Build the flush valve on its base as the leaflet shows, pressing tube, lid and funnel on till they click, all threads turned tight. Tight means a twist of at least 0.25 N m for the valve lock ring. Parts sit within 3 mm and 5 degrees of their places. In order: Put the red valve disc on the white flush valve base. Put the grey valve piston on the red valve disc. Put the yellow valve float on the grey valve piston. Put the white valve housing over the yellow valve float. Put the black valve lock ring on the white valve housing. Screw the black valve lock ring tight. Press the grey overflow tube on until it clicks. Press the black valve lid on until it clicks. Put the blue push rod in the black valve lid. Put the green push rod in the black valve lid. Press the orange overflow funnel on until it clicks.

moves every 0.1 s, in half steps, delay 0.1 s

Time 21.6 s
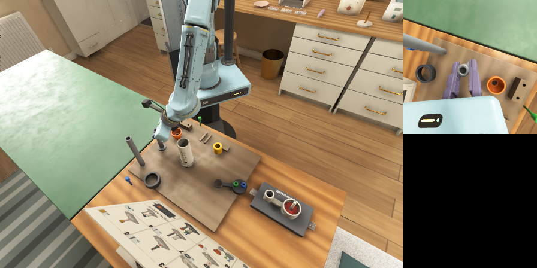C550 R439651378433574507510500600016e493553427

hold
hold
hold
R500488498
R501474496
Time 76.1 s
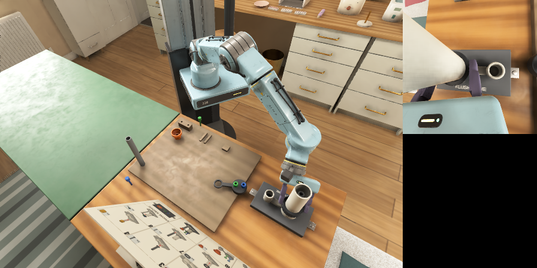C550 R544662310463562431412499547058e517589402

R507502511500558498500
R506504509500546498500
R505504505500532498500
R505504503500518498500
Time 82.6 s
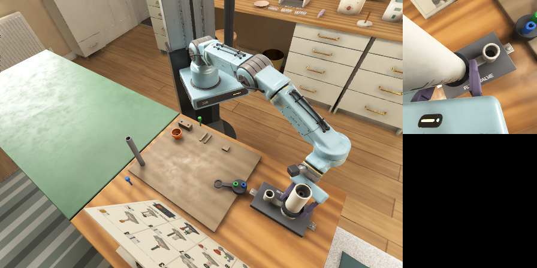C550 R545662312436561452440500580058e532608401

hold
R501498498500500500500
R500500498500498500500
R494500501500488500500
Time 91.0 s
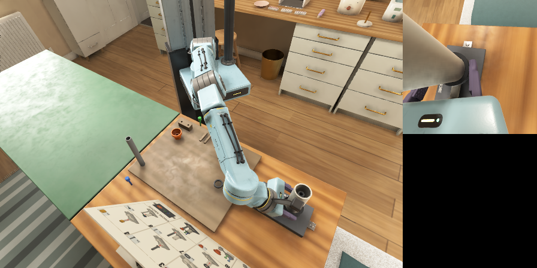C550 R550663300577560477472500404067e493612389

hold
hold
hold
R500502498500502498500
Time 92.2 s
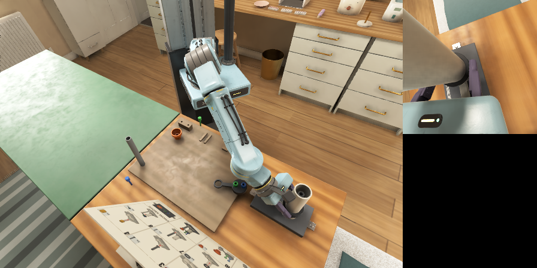C550 R547663301556559441428499430058e489593395

R492504508504540499500
R492504510504538499500e475504498
R493504512504546499500e516488504
R491504515501558498500e550478510
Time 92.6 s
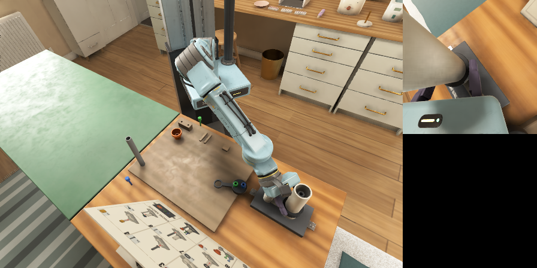C550 R545663303534559427410499457058e483592396

R494502518501564498500
R496502517501566498500
R498502517501568498500
R501502518501566498500e580516505
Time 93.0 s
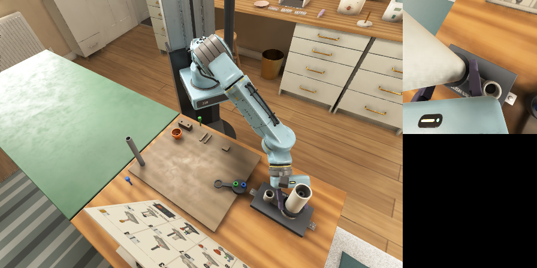C550 R544663306501559419400499499058e497588398

R502502518500566498500e579530503
R504504517500568498500e583544502
R506504515500564498500e581554500
R508504515500560498500e577564501
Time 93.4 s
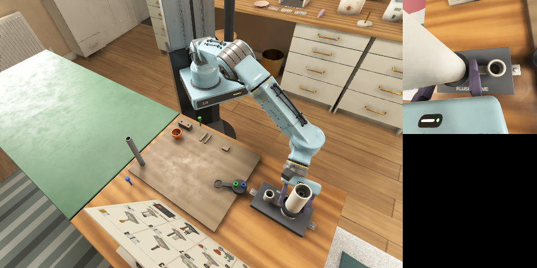C550 R544663310456559432416499554058e515594399

R507504513500552498500
R506504509500538498500
R505504505500522498500
R503504503500510498500
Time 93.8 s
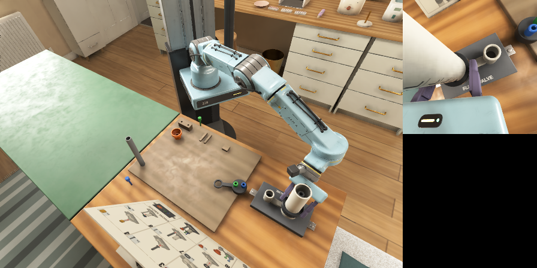C550 R545663312437559449437500578058e529607400

hold
hold
R502504501500500498514
hold
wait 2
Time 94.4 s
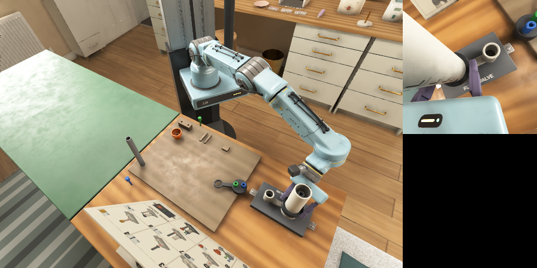C550 R545663312435559452440500580058e531610400

hold
R500498498
hold
hold
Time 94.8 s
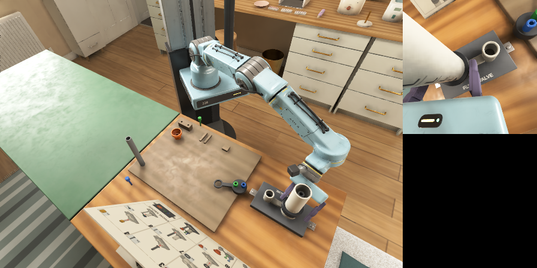C550 R545663313436559452440500580072e531609400

R500498498500496500500
R494498500500486500500
R489498499500474500500
R488498493502458500500
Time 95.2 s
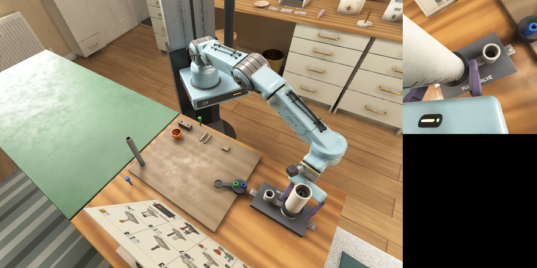C550 R544663312439559447435500576072e529606400

R490500486502442500500e421432497
R489498480501428498500e404436495
R492498477501420498500e398448495
R498500476500418498500e399468492
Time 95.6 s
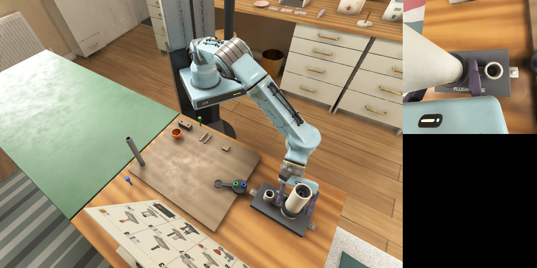C550 R542663309469561427408500538072e513592399

R502502477500418500500e399486492
R505500478500422500500e404504489
R505500478500428498500e414518487
R504500483500442498500e442518490
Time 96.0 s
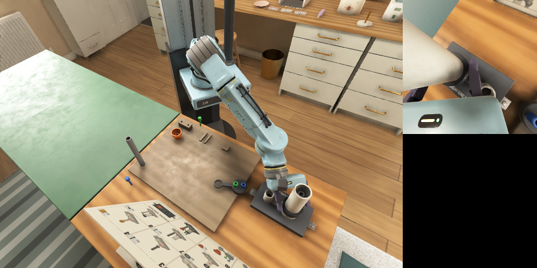C550 R543663305516561422402500480072e492588398

R505500486500458500500e476510496
R508500490500466500500
R506502490500468500500
R504500491500470498500e549490506
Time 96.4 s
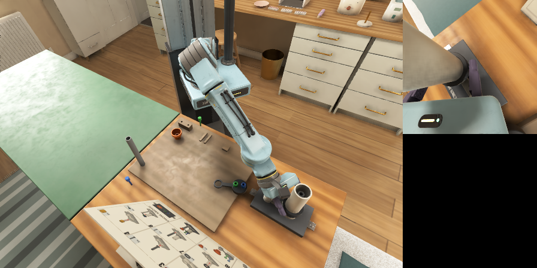C550 R544664302540561432414500449072e486590396

R510496491500464498500e539504500
R510498489500456500500
R512500491500450500500
R515502494500448500500
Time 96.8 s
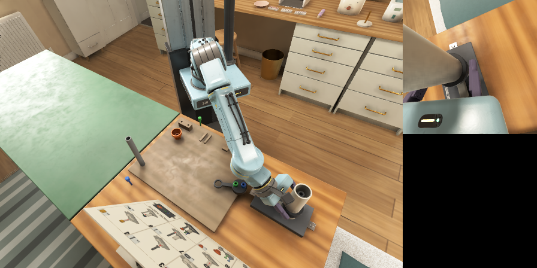C550 R546663300559561447433500426072e494591396

R514502497500450500500
R514500499500452500500
R513500501500462500500
R509502504500472500479
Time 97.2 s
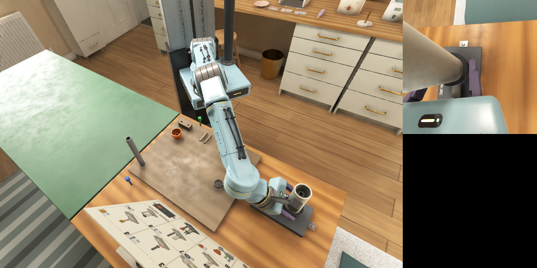C550 R549663299573561469460500408072e494605391

R507500504500484500500
R502500501500494500500
hold
hold
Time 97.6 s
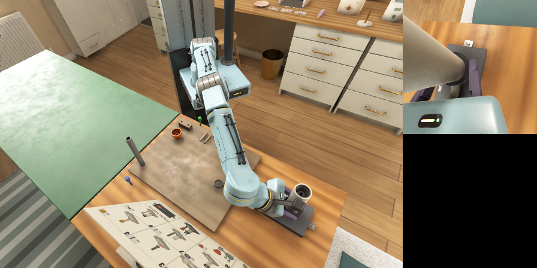C550 R550663300576561479474500404059e496613389

hold
R500500498500500498490
R500500498500506498500
R496500501500518500500
R494500501500530500500
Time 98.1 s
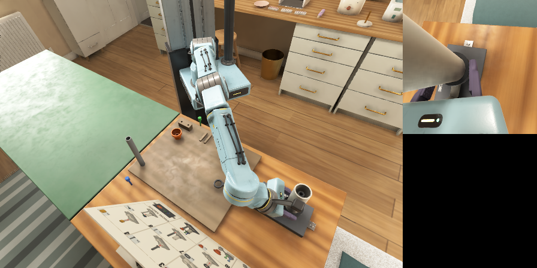C550 R550663300576561478472500404059e495612389

R492500502500542500500
R488502503500548500500
R487502505500552500500
R487502507500554500500
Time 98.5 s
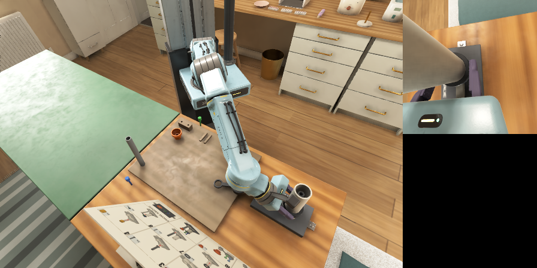C550 R548663301567560456445500416058e494597394

R489502507502548501500
R491502506502534501500
R494504508502526501500
R496504507502524501500
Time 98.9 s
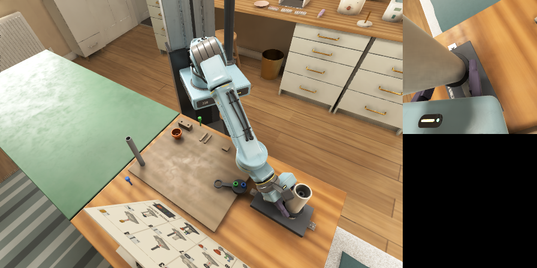C550 R546663302548560436420500440058e493588397

R494504508502524500500
R494502510500530500500e472512495
R493502512500548500500e521492503
R492502517500560500500
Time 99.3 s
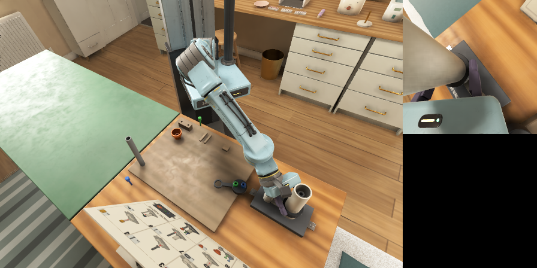C550 R545663303533561428409500458058e484592396

R494502518500566500500
R497502519500568500500
R499502519500566500500
R501502518502566500500
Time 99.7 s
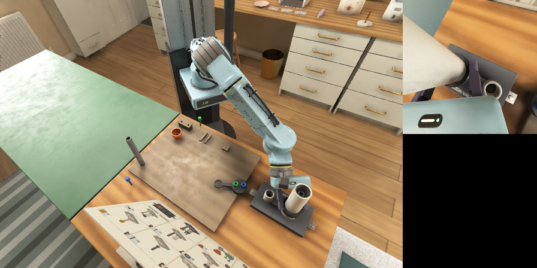C550 R543663306495561421400500507058e498589398

R502502518500568500500e583536502
R504502517500566500500e581550500
R508504515500562500500e581560504
R508504515500558498500e577568501
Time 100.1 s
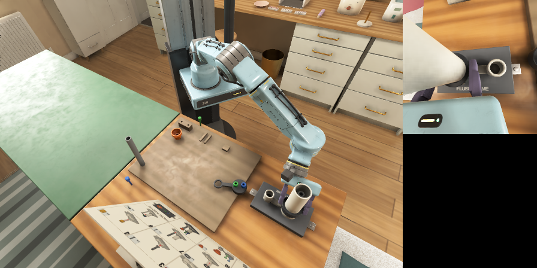C550 R544663310457561433416500554058e516596398

R509504510500546498500
R506504507500532500500
R505502503500516498500
hold
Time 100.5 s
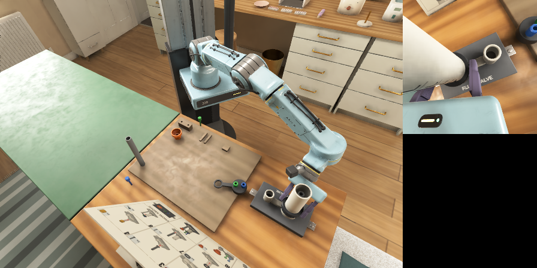C550 R545663312438560450437500578059e528607399

R502502500
hold
R502502500500504500510
hold
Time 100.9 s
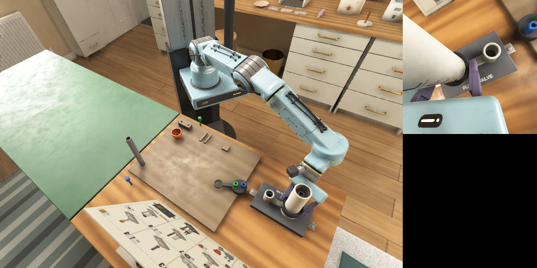C550 R545663312438561451438500578059e529608399

hold
hold
hold
hold
R508492506
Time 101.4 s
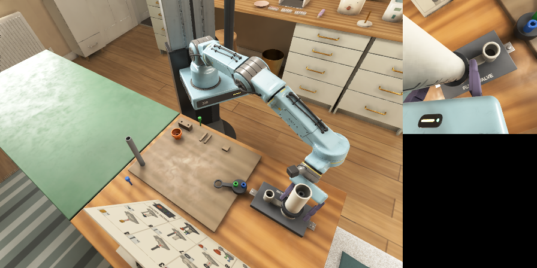C550 R545663313437561452439500580069e530609399

R517482518
R531462532
R539448540500502500465
R533442548500506500500
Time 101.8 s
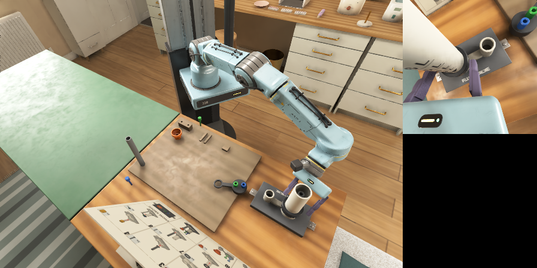C550 R549659316437561452439500579069e531604401

R517440551500508500500
R493438553500512500500
R469440551500514500500e470428522
R444444549502516500500e451426518
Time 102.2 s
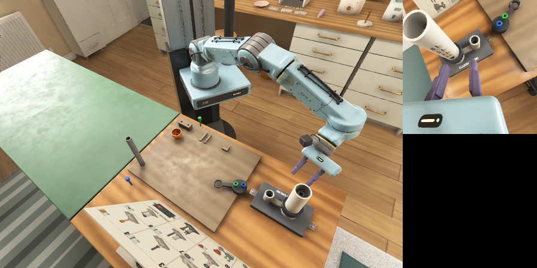C550 R553646327434561455444500583034e532592407

R423448546502518500500
R412456543500518500500
R404464538500518500500
R399470534500518500500
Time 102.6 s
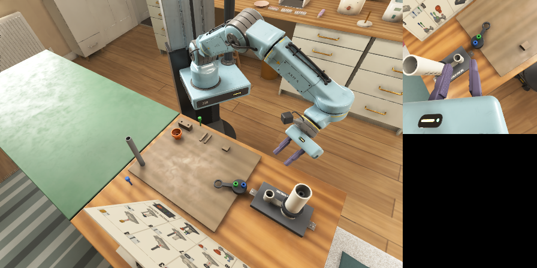C550 R538635338429561464455500589034e521575412

R396474530500518500500
R397478526502518500500e436460516
R395482524502518500500
R394486522500518500500
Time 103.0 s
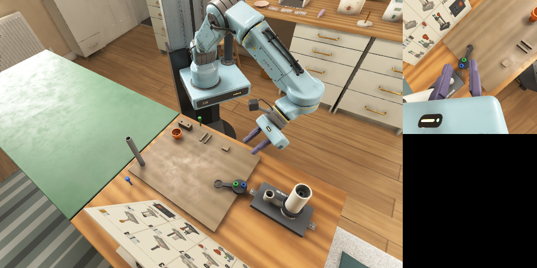C550 R515629344425561474467500594034e507564417

R396486522500518500500
R396488520500518500500
R394492520500518500500e446482516
R393494519500518500500e446486514
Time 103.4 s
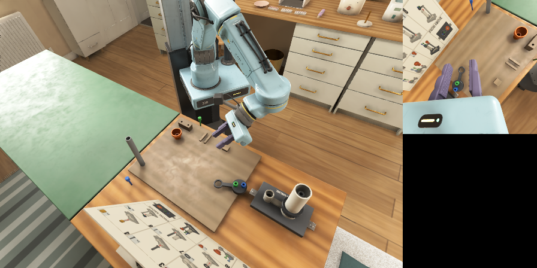C550 R492626349423561484480500598034e496557421

R395496516500518500500e452488512
R397498516500518500500e455492509
R393502517500518500500e454496507
R392504515500518500500e456500505
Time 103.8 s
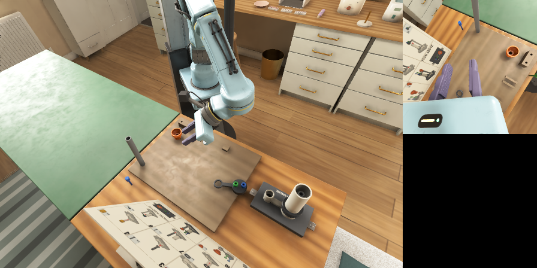C550 R469625353421561495494500600034e484555424

R396508514500516500500e455502503
R398514513500514500500
R402518512500512500500
R426518508500508500500
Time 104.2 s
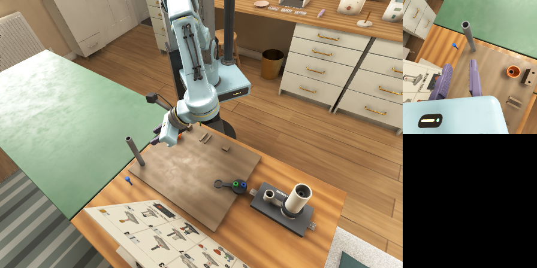C550 R445627356421561505506500600034e474555425

R446518505
R470512503
R484508502
hold
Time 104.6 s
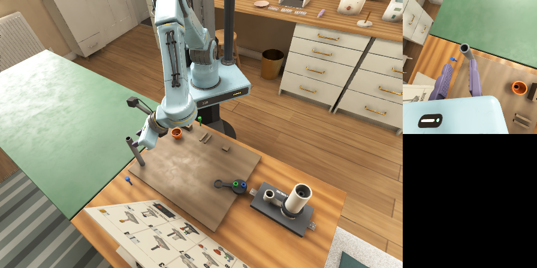C550 R432631358422562508510500600034e469557424

hold
hold
hold
hold
R491506504
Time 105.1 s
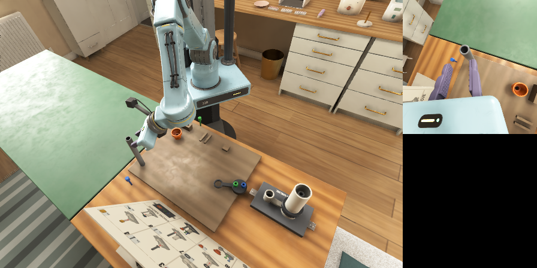C550 R432631358421561507510500600034e469557424

R479514507
R467524508
R461528508
R466524504e474512496
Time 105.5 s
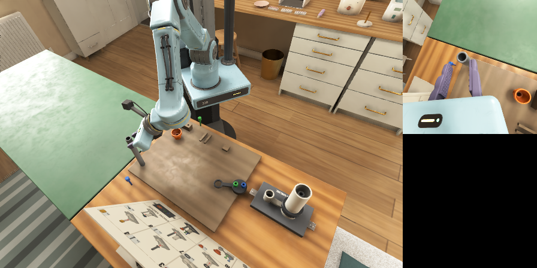C550 R426635359421561507510500600034e466557424

R477518500
R489508499
hold
hold
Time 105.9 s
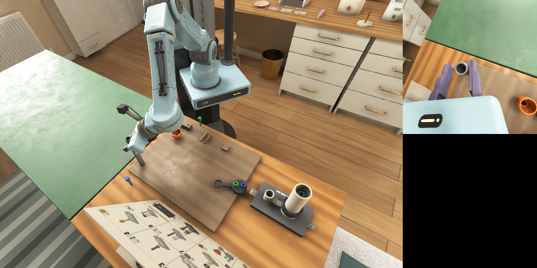C550 R422638359421561507510500600034e463560423

R500500500500500500466
hold
hold
hold
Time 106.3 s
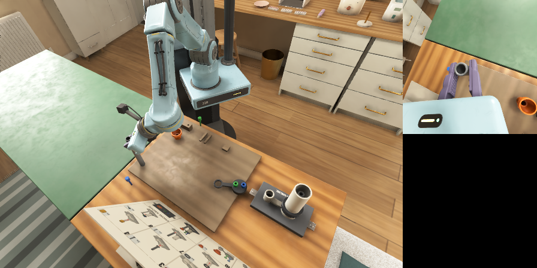C550 R422638359421561507510500600020e463559423

hold
hold
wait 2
R502488500
R502472500
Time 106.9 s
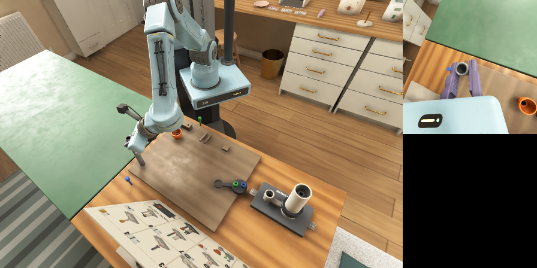C550 R422638359421561507510500600019e463559423

R502452500
R506442499
R529444491500498500500
R555454480500494500500
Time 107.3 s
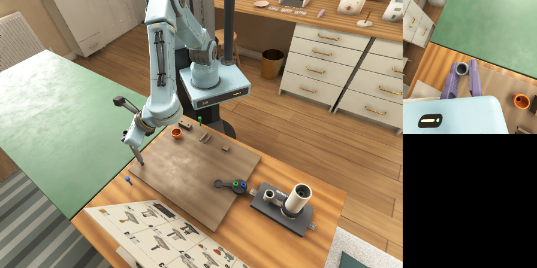C550 R423629359421561507510500600019e465556426

R579466470500488500500
R592476465500484500500
R599482461500480500500e535500491
R601488460502478500500e534504487
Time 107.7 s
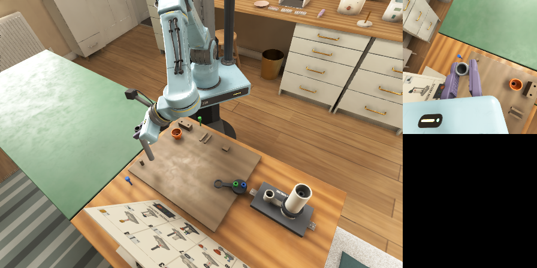C550 R439620353421562501501500600019e473554427

R598492463500480500500e538506486
R600494463500480500500e541508483
R600494463500480500500e541512482
R600496463500480500500e543514481
